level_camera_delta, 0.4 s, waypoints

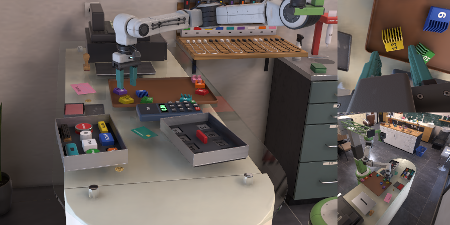R -141 581 1664, 0 100 0, 77 0 64, 48. Base. Camera 1660, 1 38 92, 100 -3 0

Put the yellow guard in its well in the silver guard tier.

R499551500500500500500 B500500500
